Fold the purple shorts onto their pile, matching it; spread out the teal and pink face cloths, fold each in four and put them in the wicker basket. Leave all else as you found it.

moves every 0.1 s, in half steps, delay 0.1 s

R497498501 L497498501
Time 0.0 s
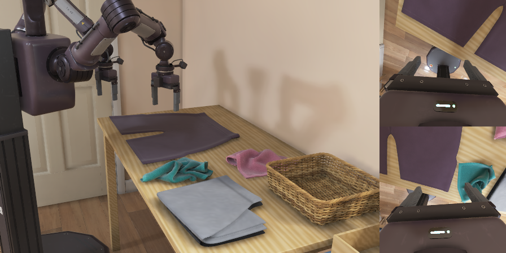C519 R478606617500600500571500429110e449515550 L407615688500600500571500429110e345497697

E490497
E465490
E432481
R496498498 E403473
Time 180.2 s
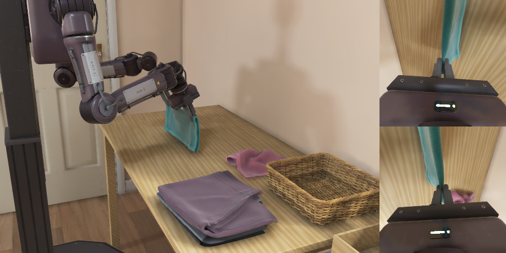C519 R505619620538591518582458538006e430584539 L480619674539591518418542462006e368584669

R469522487502500494500 L469522485502500494500
R465522485503500493500 L466520483505500493500
R461522484506500492500 L461520484505500493500
R460522481506498492500 L460522483503500493500
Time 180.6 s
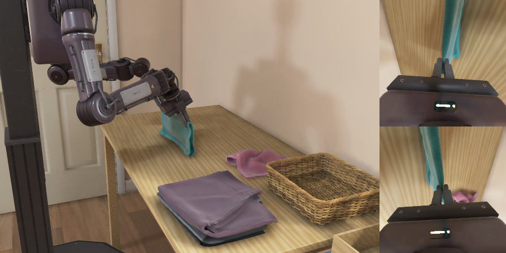C519 R499624617542589519580454537006e432581527 L473624670542589520420547463006e361582676

R462522482503498493500 L464522483502500490500
R465522485503500493500 L468524484503500493500
R469524487503500493500 L469524485503500493500
R471524486503500493500 L469524485503500493500e495484528
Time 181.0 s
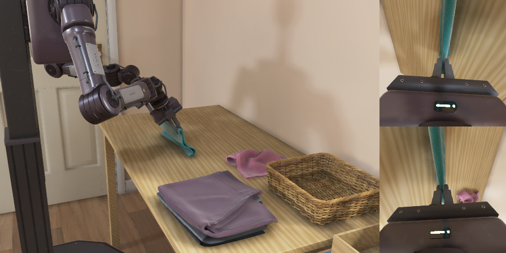C519 R490630613547585522577448536006e438573514 L465630667547585522423552464006e355577686

R471524486503500493500 L469524485503500493500
R469524487503500493500 L469524487503500493490
R471526487503500493500 L471524487505500493500
R473526486503500493500 L472526488505500493500
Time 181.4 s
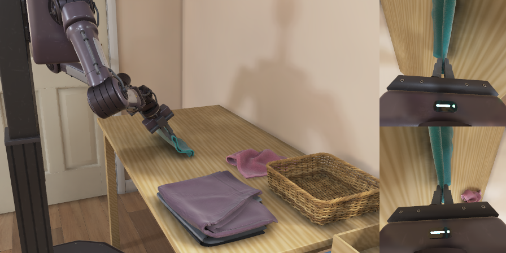C519 R484635610552582524574443535006e445567510 L458635664552582524426557465006e354573692

R475526487503500493500 L474528489503500493500
R474526489503500493500 L475526487503500493500
R476528490503500493500 L477526488503500493500
R479528489503500493500 L479528489503500493500
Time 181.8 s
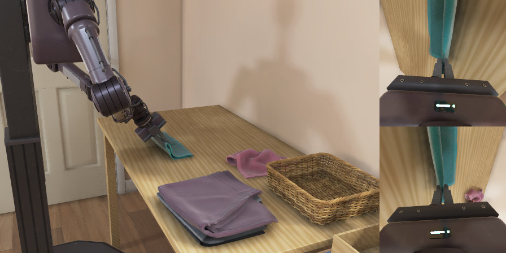C519 R479641607556578526571438534006e446567511 L453641661556579526429562467005e353573693

R479528489503500493500 L480530491503500493500
R480526491503500493500 L482528492503500493500
R489516495 L487516495
hold
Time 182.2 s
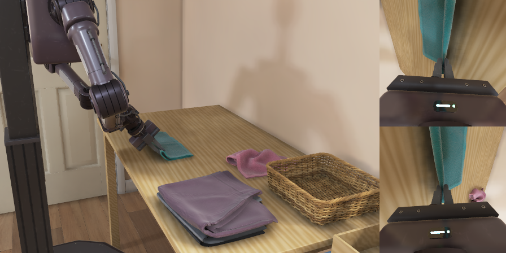C519 R474648605560575528567433532006e444569513 L449648659560575528432566468005e352574690

hold
hold
hold
R498498499500500500518 L498498499500500500519
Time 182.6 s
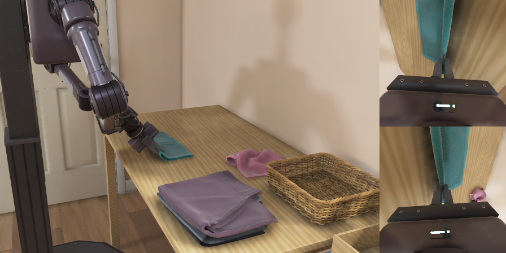C519 R474648605561574528567433532006e444569513 L448648659560575528432567468005e352574690

hold
hold
R498500499
hold
hold
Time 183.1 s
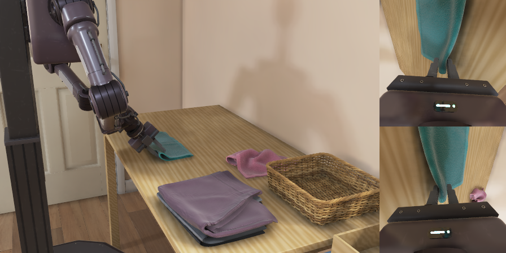C519 R474649605561574528567433532024e444569513 L448648659560575528432567468024e352574690

R494498499 L494500498
R487498495498500504500 L487500495499500502500
R476500490498500506500 L478498491498500506500
R468500484498500506500 L468498484498500506500
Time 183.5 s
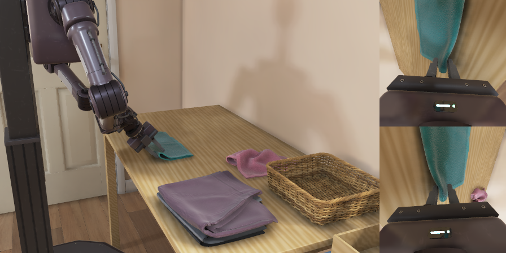C519 R472648604559576528568435532024e444569512 L446649658559576528432566468024e351574690

R464498483498500506500 L466500483498500506500
R469498485498500506500 L467500486498500506500
R476494490497502507503 L475494487497500507503
R482486492496502509500 L482486490496500509500
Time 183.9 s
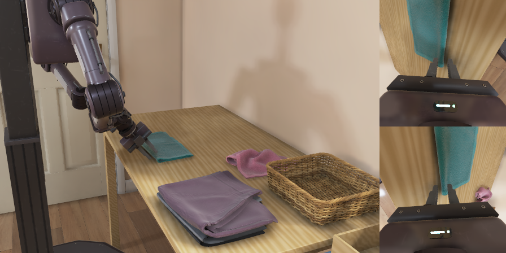C519 R465648601556579526571438534024e442568510 L439648655556579526429562467024e349573690

R487476495495500511506 L489474495495500511506
R491466496493498512500 L491466496495500513500
R494462499495500513511 L492462503494500515503
R501464503494500515500 L496460514494500515500
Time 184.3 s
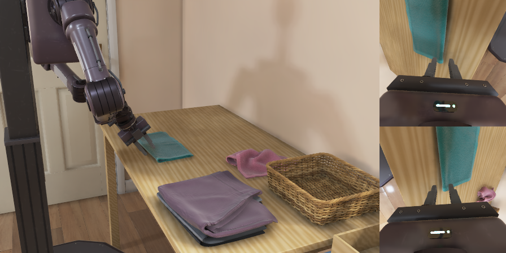C519 R463642600548584523576446536035e443566507 L437642654548585522423553465033e347572692

R506466507493500517507 L500462526492500514504
R513466510494500515500 L502462536492500514500
R516466509495500513507e441524501 L504460543495500513503
R517470507493500512500e429536518 L505462545495500511500e440512427
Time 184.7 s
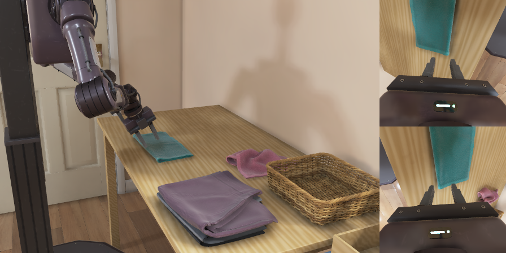C519 R466635602538590518582457538049e438566504 L438634661539591518418543462040e342567694

R521472507493498510500 L505466550495500511500e450530383
R521476507496500509500 L502470551495500511500e473540365
R513486501498500506500 L497482533e494526413
Le501508472
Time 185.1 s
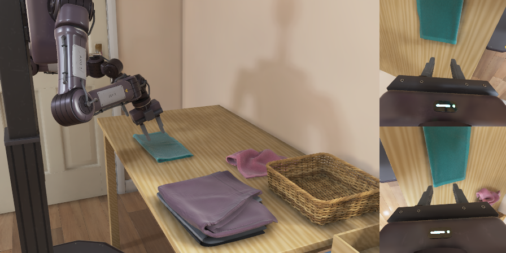C519 R470630603531594515585466539050e420575511 L439627671531594514415534460040e332573671

hold
R502498501
L500498500
R497498501500502500503
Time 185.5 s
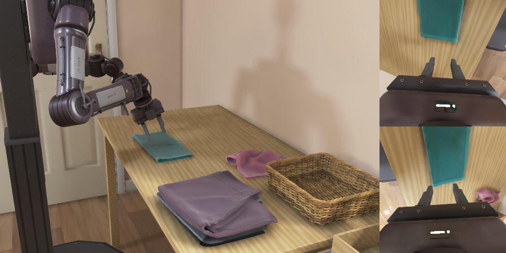C519 R470629603531594515585466540050e418576513 L439627671531594514415534460040e331574668

R499502513503512503500
R502504525504522506505
R505506528506528507500
R505506528505528509507
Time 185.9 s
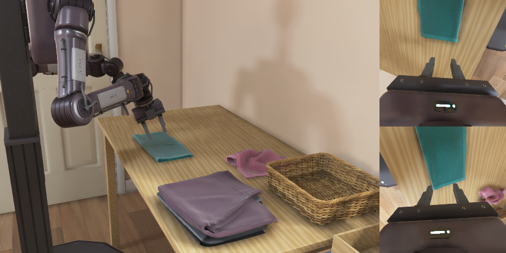C519 R471630607529595513590468529055e418578516 L439627671531594514415534461040e332574668

R503506528505528509500
R502506527506528507500
R502506527506528507500
R502506525505528509505
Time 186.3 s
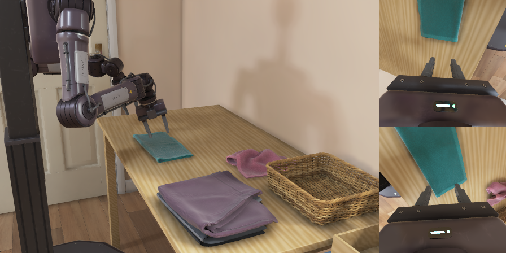C519 R472632613526596511596473508059e419582525 L439627671531594514415534461040e332574668

R501506524506528507500
R501508524506528507503
R501508522505528509500
R502508520505528509503
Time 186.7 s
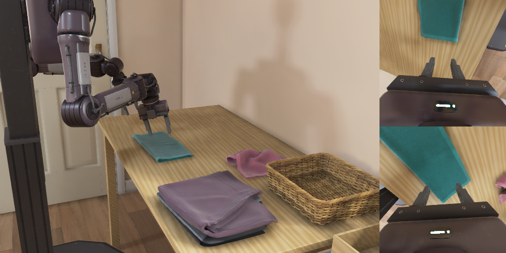C519 R472634619522597510597479485067e419584532 L439627671531594514415534460040e332574668

R500508522506526507500
R498508521504526506500
R498508519501528507500
R498508519501528507500
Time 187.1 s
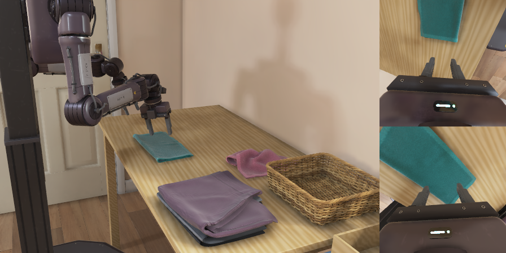C519 R473636624519598508592485465070e420585539 L439627671531594514415534460040e331574668

R498508519501528507500
R499510517501530509500
R499510517499530508500
R497510516499528506500
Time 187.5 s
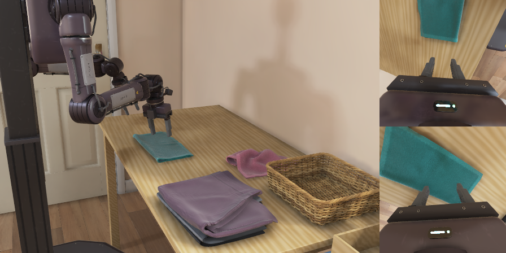C519 R473638628514599505583491444070e421586546 L439627671531594514415534460040e331574668

R497512516501528507500
R497512516501528509500
R496512516499528508500
R496512516499528506500
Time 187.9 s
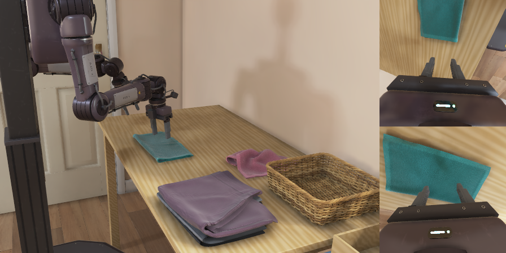C519 R472641632508600502569496428070e422586553 L439627671531594514415534460040e331573668

R498512514501530507500
R497512512501530509500
R495512513499528508500
R495512511499526506500
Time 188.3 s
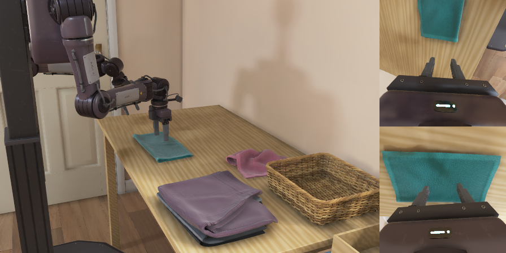C519 R472644636502600500551499414070e422585559 L439627671531594514415534460040e331573668

R498508506501516503500
hold
hold
R499498497500500500500
R499500497
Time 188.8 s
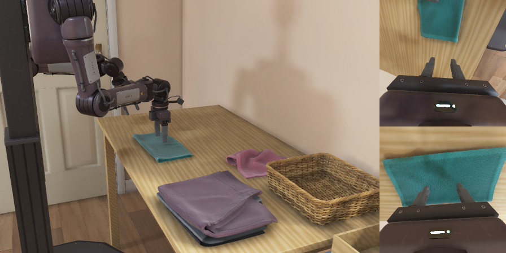C519 R471646637500600500543500409070e422585563 L439627671531594514415534460040e331573668

R500508496
R501518494
R499522493
R498522495
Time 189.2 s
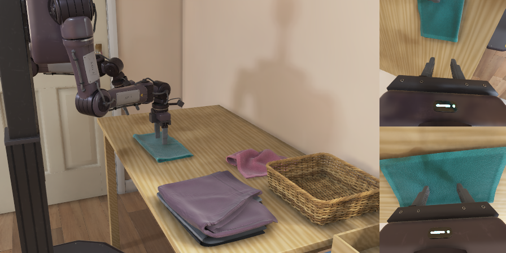C519 R472648637500600500542500409070e421585563 L439627671531594514415534460040e331573668

R498522495
R500520496
R500510496
R500504496
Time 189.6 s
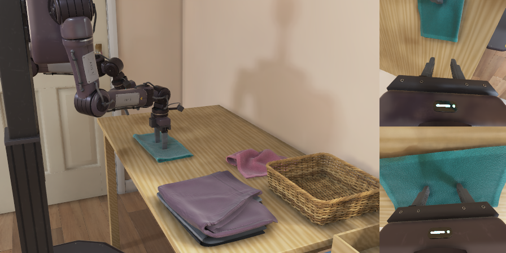C519 R471653636500600500542500409070e420585563 L439627671531594514415534460040e331573668

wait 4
R500504496500500500492
hold
hold
hold
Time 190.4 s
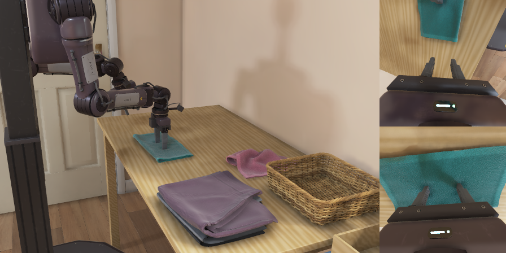C519 R471653636500600500542500409070e420585563 L439627671531594514415534460040e332574668

hold
hold
R499504497500500500492
hold
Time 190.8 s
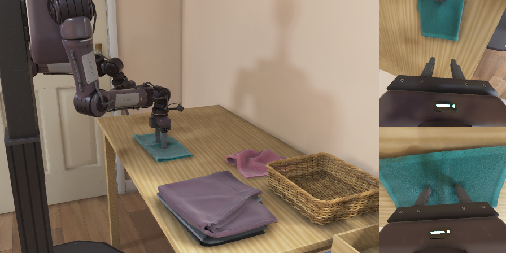C519 R471653636500600500542500409056e420585563 L439627671531594514415534460040e332574668

hold
hold
R500504496500500500492
hold
hold
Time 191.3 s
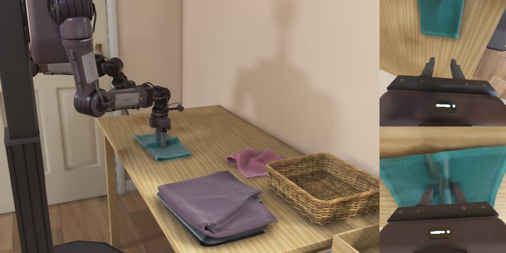C519 R472653636500600500542500409047e420585563 L439627671531594514415534460040e332574668

hold
R499504497500500500492
hold
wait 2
R499504497500500500490
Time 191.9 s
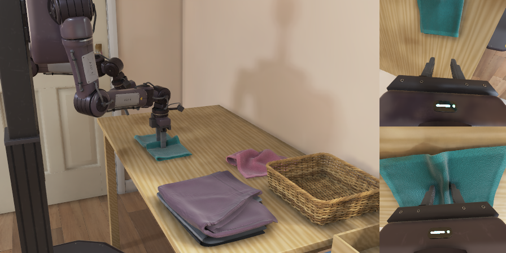C519 R472653636500600500542500409040e420585563 L439627671531594514415534460040e332574668

R499502497500500500490
hold
hold
R498504495500500500493
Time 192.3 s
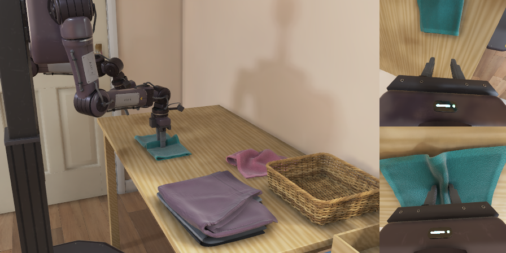C519 R472653636500600500542500409030e420585563 L439627671531594514415534460040e331574668

hold
hold
hold
R497504497499500502491
hold
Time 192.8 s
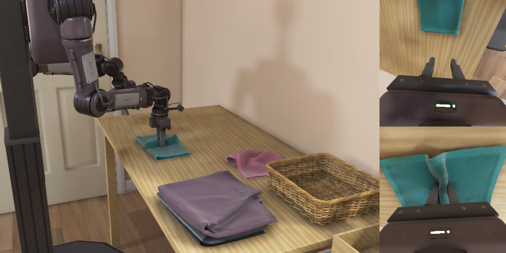C519 R472653636500600501542500409024e420585563 L439627671531594514415534460040e331574668

hold
R499504497498500499492
hold
R500504496
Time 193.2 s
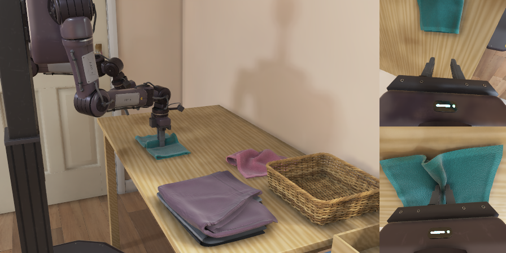C519 R471653636500600500542500409012e420585563 L439627671531594514415534461040e331574668

hold
R500504496500500500494
R500504496500500500494
R497504497500500500495
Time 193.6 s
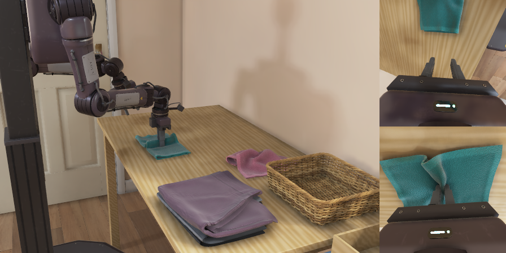C519 R472653636500600500542500409010e421585563 L439627671531594514415534460040e331574668

R497504497500500500495
R500504496500498500495
hold
R497504497
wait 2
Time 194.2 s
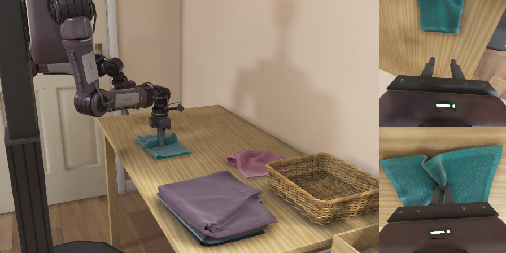C519 R472653636500600500543500410009e420585563 L439627671531594514415534460040e331574668

hold
Re505500493
Re509500489
Re511500489
hold
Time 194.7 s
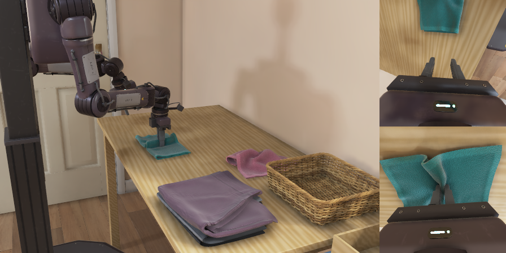C519 R471652636501600500543500410009e422585562 L439627671531594514415534460040e331573668

Re515500495
Re521498496
R500504496e522496500
Re523496503
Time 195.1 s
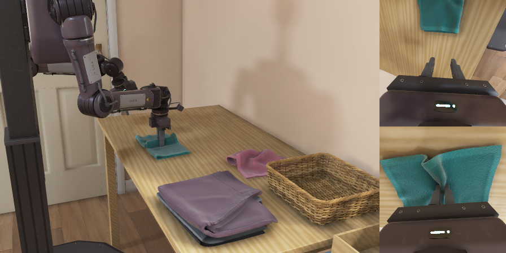C519 R471652636501600500543500410009e425585560 L439627671531594514415534460040e331573668

Re524496504
Re529494504
Re533492505
Re536490507
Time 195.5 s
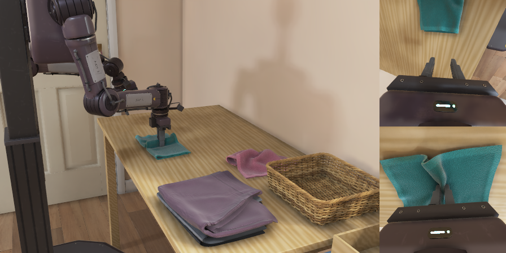C519 R471653636501600500543500410009e430584561 L439627671531594514415534460040e331573668

Re541488506
Re545486506
Re548484505
Re553480503
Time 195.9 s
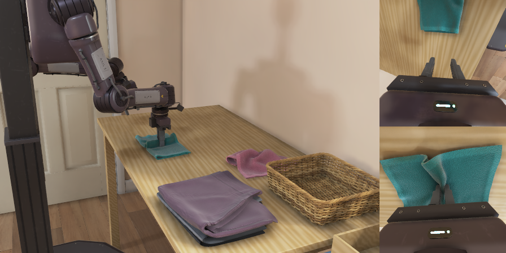C519 R471652636501600500543500410009e438582562 L439627671531594514415534460040e331573668

Re556476502
R499504497e556472502
Re558468503
R500494496e543476501
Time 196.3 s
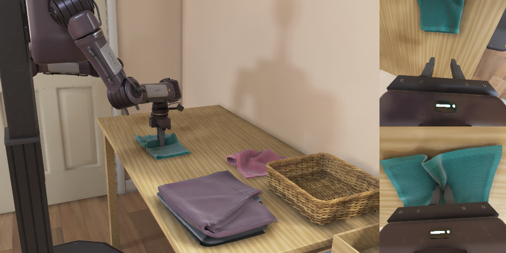C519 R471653636501600500543500410009e449577562 L439627671531594514415534460040e331573668

R502476496500498500500e522488500
R503464499501498498500
R503460499501498498500
R503458503502496496500e537472505
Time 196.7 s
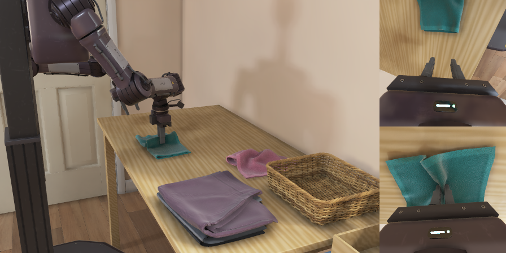C519 R472648636501600501543500410009e455574562 L439627671531594514415534460040e331573668

R506460502502496496500e570446504
R507464499500496500500e570440504
R507466499500496500500e555446504
R507466499501490498500e543452505
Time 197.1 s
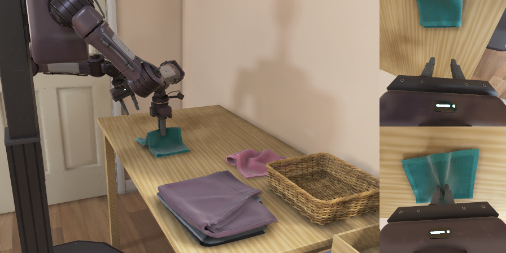C519 R473640637503600502546500411009e466565563 L439627671531594514415534460040e331573668

R507466499499482497500e537458505
R510468498499476497500e531460504
R512468497500474496500e527462503
R516468498500474496500e526464500
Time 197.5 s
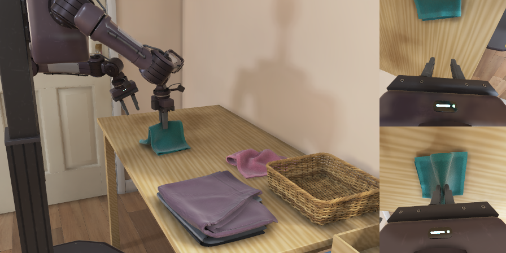C519 R475633637504600502556499417009e474555563 L439627671531594514415534461040e331573668

R516470498499474497500e525462502
R517472496499474497500e524460499
R517474496502474496500e523458497
R515478495500474496500e521458496
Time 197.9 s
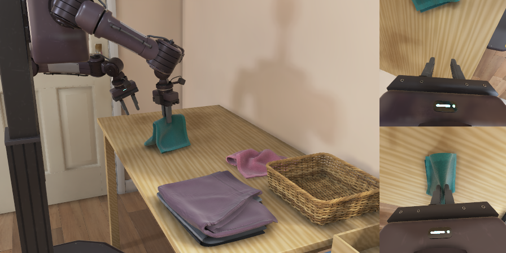C519 R479626637507600503571497430009e480547563 L439627671531594514415534461040e331573668

R516480494500472496500e518460499
R517484492498470495500e516462498
R517484492498470495500e516458498
R518486493498470495500e516456498
